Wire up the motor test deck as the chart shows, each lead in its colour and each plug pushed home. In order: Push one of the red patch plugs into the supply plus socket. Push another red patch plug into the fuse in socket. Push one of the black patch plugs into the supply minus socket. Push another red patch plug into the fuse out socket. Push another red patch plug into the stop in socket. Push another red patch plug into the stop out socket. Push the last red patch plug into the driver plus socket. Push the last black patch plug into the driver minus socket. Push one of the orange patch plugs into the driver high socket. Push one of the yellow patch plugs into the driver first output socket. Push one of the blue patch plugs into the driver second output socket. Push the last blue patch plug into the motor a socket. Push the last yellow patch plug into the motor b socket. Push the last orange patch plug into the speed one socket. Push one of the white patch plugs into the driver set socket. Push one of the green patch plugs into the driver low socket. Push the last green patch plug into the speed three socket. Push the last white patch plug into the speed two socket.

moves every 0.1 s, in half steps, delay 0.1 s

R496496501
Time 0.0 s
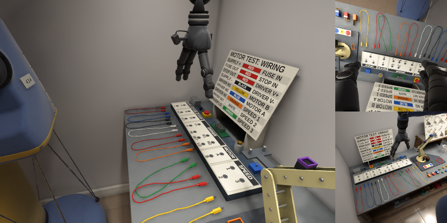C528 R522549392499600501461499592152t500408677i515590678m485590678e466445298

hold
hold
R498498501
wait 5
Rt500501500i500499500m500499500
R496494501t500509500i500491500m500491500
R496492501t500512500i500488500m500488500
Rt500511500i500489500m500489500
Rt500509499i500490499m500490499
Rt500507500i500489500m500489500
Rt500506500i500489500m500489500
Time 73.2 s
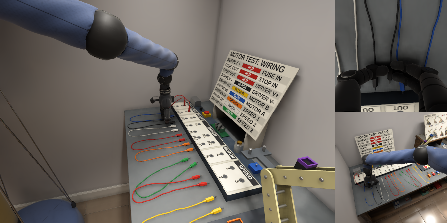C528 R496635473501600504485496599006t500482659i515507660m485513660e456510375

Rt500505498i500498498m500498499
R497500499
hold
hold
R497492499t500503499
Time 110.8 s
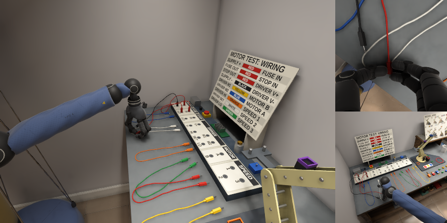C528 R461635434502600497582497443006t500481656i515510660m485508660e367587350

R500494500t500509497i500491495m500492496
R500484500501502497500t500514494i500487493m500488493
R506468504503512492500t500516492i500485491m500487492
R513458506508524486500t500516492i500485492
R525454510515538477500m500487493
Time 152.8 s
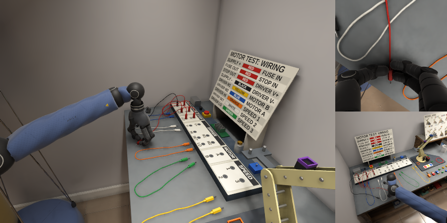C528 R467635421502600497580497440005t500483658i515507660m485514660e375584341

R500482500499500498500
R508466503494502490500
R518452508489504476500t500503499i500497498m500498499
R537446513484506459500m500497499
R557446519484504446500t500504499i500496498e620436422
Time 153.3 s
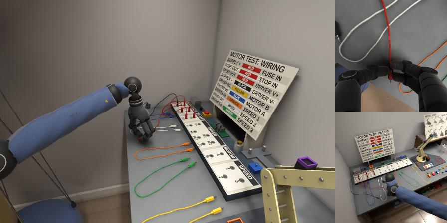C528 R469629421510599493579487440003t500484658i515507660m485513660e383581334

R578448524490500442500
R593450531500496444500t500505498i500495498m500496498
R602454536511494446500t500505498i500494497m500495498
R605458539520490452500t500506498
R603462540528488455500t500506497i500493496m500494497
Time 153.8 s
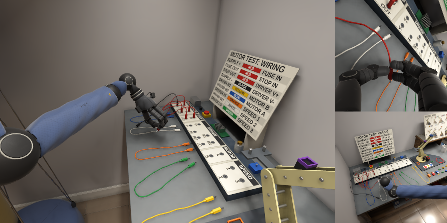C528 R494616429559580489560448440002t500485658i515507661m485512660e413564320

R605468539535486457500t500507497
R603474533543486456500i500492496m500493497e392564509
R600484530550486457500t500508496e418544497
R588490528556486461500i500491495m500493496e445526491
R578498524560486466500t500509495m500492496e463516493
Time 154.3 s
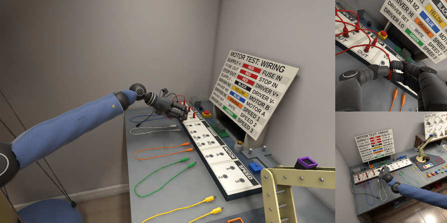C528 R523609439582554520549452427001t500485658i515506661m485512660e395575323

R562502521561488470500e474512499
R550506517563490474500t500510494i500490494m500492495e482510514
R537510512562492476500e482512526
R527512509559494480500e485512540
R518518508546496485500t500512494i500489494m500491495e491510544
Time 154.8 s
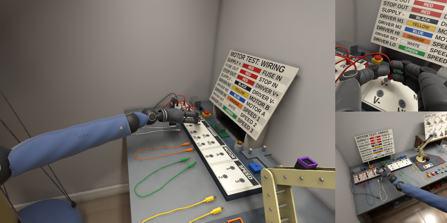C528 R537610444588521543547481414001t500485658i515506661m485511660e388578326

R510518505530498488500e498506539
R503512503517500494500t500512493i500488493m500490494
Rt500513492i500487492m500489494
hold
hold
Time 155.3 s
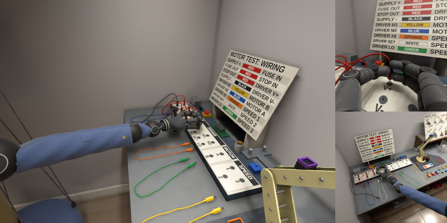C528 R540613445588503548548499412001t500485659i515506661m485512660e386580333

R508504505t500514491i500486491m500488493
R517510511498500501500
R514512509t500515491m500487493
R503512503
R497508499t500513492i500487492m500489494
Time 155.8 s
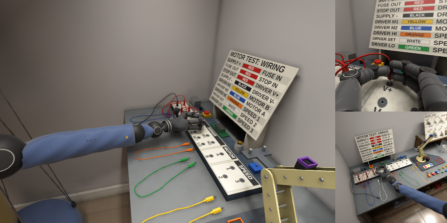C528 R542616447588503548548499412001t500485659i515506661m485512660e388579336

R497506499t500513493i500488493
R498504501
Rt500514492i500487492
Rt500515491i500486491m500487493
Rt500517489i500484490m500486492
R497500499
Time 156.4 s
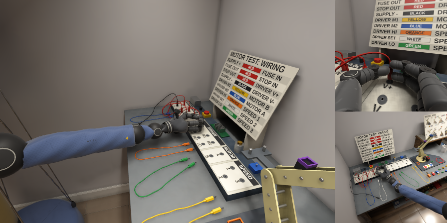C528 R542617447588503547548499412000t500486659i515506662m485511661e388579337

R497504499
R498510501m500485491
R498514501
R498514501
R497518499
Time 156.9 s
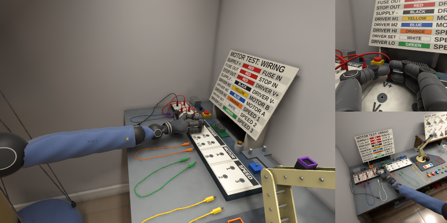C528 R543619447588503547548499412000t500485659i515505662m485511661e388579338

R497522499
R496526500
R496524501
hold
R497524499
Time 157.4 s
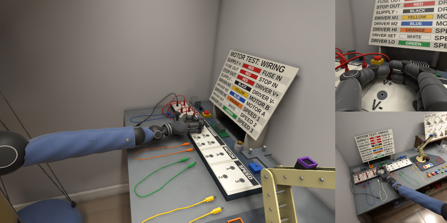C528 R542620447588502547547499412000t500485659i515505661m485511661e389579339

hold
hold
R496512500
R496502500500500500500t500518489e502498495
R496500501t500513492i500491493m500491494e503498497
R496498501499500498500t500502497i500504497m500501497
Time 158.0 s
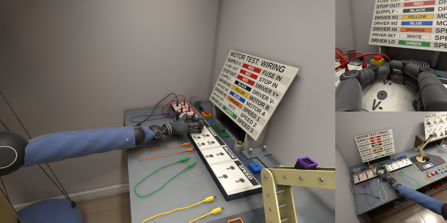C528 R542620447588503547547499412000t500485659i515505661m485511661e389579339

R496496501t500495500i500511499m500507499
R496492500t500493501i500513499m500508500
R490484495t500493501i500512500m500508501
R480472493t500497500i500505500m500503501
R470464488t500498499i500503500m500502500
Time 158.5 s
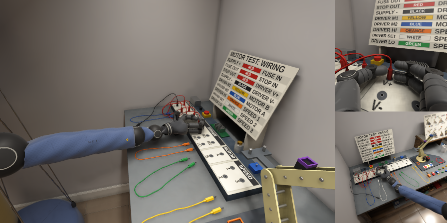C528 R542619446588502547547499412015t500480659i515518660m485518660e388580337

R464456484t500500499
R461456483
R465458486e481502462
R477472492e493500475
hold
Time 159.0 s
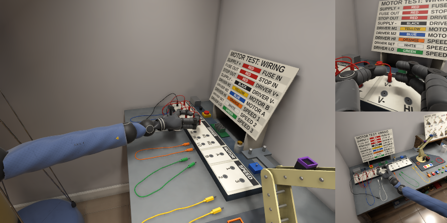C528 R535610442588503547547499412019t500479658i515520660m485520660e381581327

hold
hold
R484482504493500494500
R466466507484502491500
R433466515469504493500
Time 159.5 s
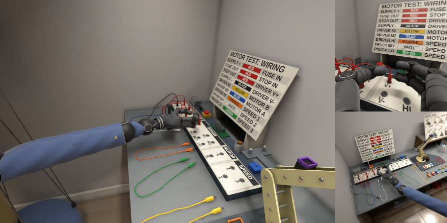C528 R533608442588502547547498412019t500479658i515520660m485520660e381581325

R402474525457504495500e468506472
R384486528454504503500e461508476
R380496529456504513500e457512489
R379508532456504525500e457514506
R379512532457502534500e464514523
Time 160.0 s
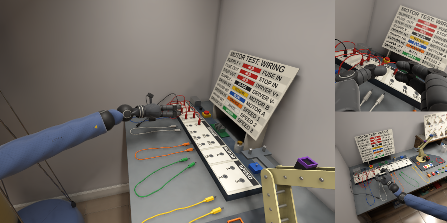C528 R509602446589518542545467417019t500479658i515520660m485520660e371583319

R385516529458500540500e473512536
R392520527460498546500e490510551
R402522525459496550500e514506563
R414522522461496554500e545496566
R424522521464494557500e574486564
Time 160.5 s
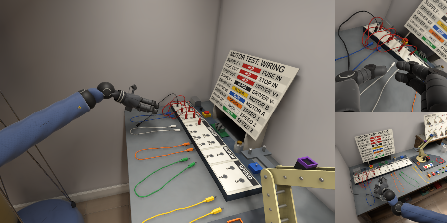C528 R480609452575560529560457433019t500479658i515520660m485520660e366586327

R438522517467494558500
R449522513467492560500
R459520511470492561500
R465520509474490559500
R473518508477492556500
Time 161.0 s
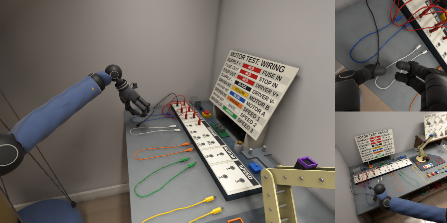C528 R463616455535593510582475449019t500479658i515521660m485520660e383582342

R481520507481494544500
R487520505487496528500
R492512501495498515500
hold
R498498501
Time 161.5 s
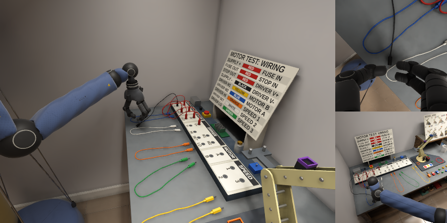C528 R458622456503600498590496456019t500479658i515521660m485520660e384581357

hold
hold
hold
R502510512
R505524519498502501500
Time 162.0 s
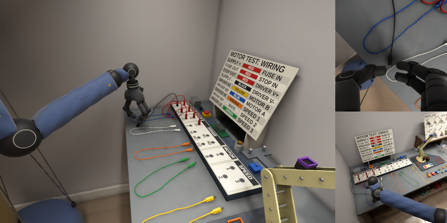C528 R458622456503600498590496456019t500479658i515521660m485520660e384580358

R506536521
R506538517
R500536511
R498528505
R498522501
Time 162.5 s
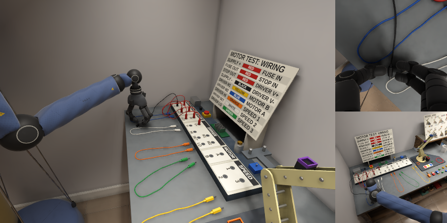C528 R459632460502600497589497455019t500479658i515521660m485520660e381581365

R498518501
R498510501
R496502501
Rt500499501
Rt500503501i500496500m500496500
Rt500504501i500495500m500495500
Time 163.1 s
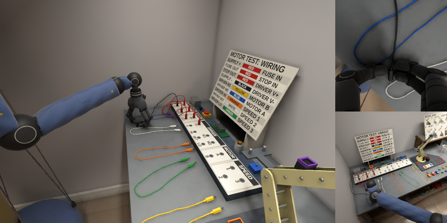C528 R459635460502600497589497455018t500479658i515520660m485520660e379581366

hold
Rt500503501i500495500m500495500
Rt500503501i500495500m500495500
Ri500495500m500495500
Rt500498500i500495500m500501500
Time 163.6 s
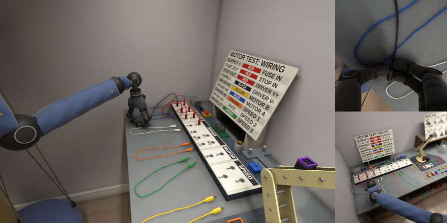C528 R459635460502600497589497455007t500484658i515514660m485514660e379581366

Ri500495500m500501499
Ri500494499
Ri500495500
Rt500499501i500495500
Ri500495500
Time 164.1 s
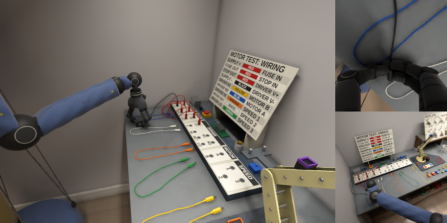C528 R459635460502600497589497455006t500482658i515508660m485514660e379581366

Rt500501500i500499499m500499500
Rt500504499i500498498m500497499
hold
Ri500498499
hold
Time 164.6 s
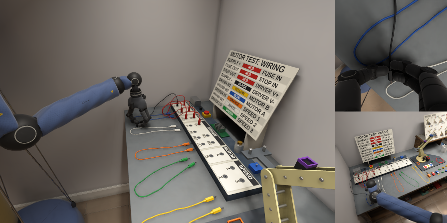C528 R459635460502600497589497455005t500483658i515506660m485514660e379581366

hold
R497492499
R500482500499500498500
R508466499496504489500t500503499m500497499
R518454495489506476500t500503499i500497499
R534446489484508459500m500497499
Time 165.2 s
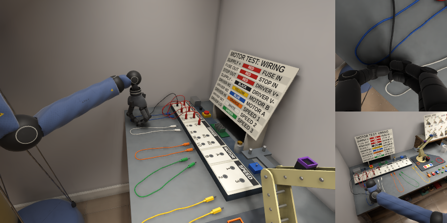C528 R460633460504600497589495455003t500484658i515506660m485513660e382581364

R551448482484510448500t500504498i500496498m500496498e633440417
R574450476493506443500t500505498
R592450471503502441500i500495497m500495498
R600452470513498446500t500505498
R604456469523496448500t500506498i500494497m500494498
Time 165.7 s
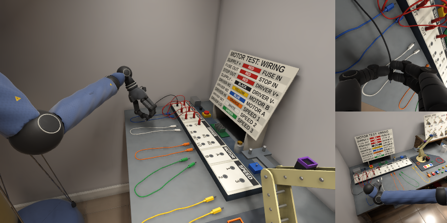C528 R477619455549586487573452451002t500485658i515506660m485513660e416564343

R604464470533492453500t500506497m500494497
R606470470543490456500t500507497i500493497
R597478469549490460500i500493496m500493496
R587484471554490462500t500508496i500492495e403548420
R578492474560490466500t500509495m500492496e428526425
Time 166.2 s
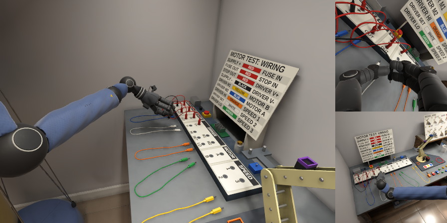C528 R506610448578561512554444437001t500485658i515506661m485512660e411565323

R567498479561490470500i500491495e450514438
R553504482563490474500m500491496e462512457
R544508485563492476500t500510495e466514479
R534508487562494478500t500511494i500490494m500491495e468516501
R524512491559496481500m500490495e470522522
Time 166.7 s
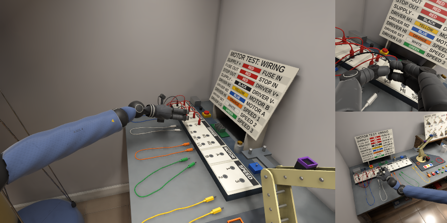C528 R524609444587527541548472417000t500486658i515505661m485512660e399570311

R515516494546496485500t500512493i500489493
R509520496531498490500m500489494
R505512496
R500504500506500498500t500513492i500488493
hold
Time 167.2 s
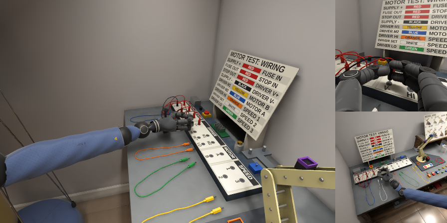C528 R528613443588503548548498412000t500486659i515505661m485512660e393575316

Rt500514491i500488492m500488493
R498496501
hold
Rt500516490i500487491m500486492
R498494501
hold
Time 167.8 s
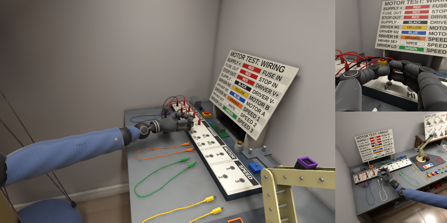C528 R528613443588503548548498412000t500486659i515505661m485512660e393575317

R498496501t500515491i500487492m500487493
hold
Rt500512492i500489493m500489494
R503500503
R512504508
R513508512499500503500
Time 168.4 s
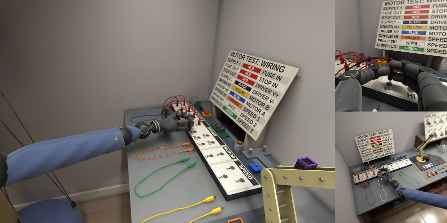C528 R529614443588503548548498412000t500486659i515504661m485512661e393575317

R508508510
R499510503
R496510501
R496508501
Rt500514492m500488494
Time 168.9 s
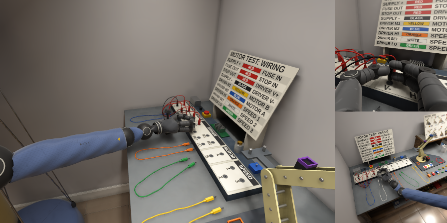C528 R531617444588504548548498412000t500486659i515505661m485512661e394575320

Ri500488493
Rt500515491i500487492m500487493
Rt500517490i500486491m500485492
R498502501t500517488i500485490m500485491
R498508501
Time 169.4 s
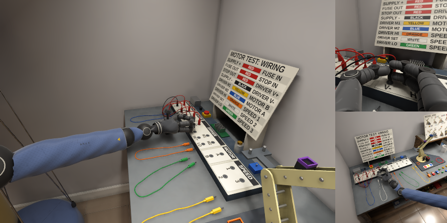C528 R531617444588504548548498412000t500486659i515505661m485512661e394575321

R498512501t500518488
R497516499
R497516499
R497520499
R498524501e504500511
